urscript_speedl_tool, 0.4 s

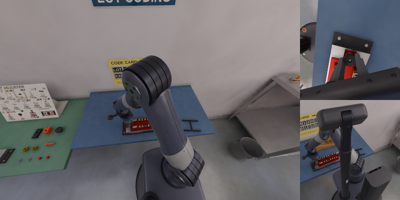R -156 655 323, 0 100 -1, -61 1 79, 27. Base. Head -6 50. Camera 713, 0 77 64, 100 0 0

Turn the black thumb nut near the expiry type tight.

speedl(in_tool([0.000, -0.001, 0.000, -0.02, 0.00, 2.13]), a=5)
rq_move(255)
set_base([0.000, 0.000, 0.000])
set_head([0.00, 0.00])
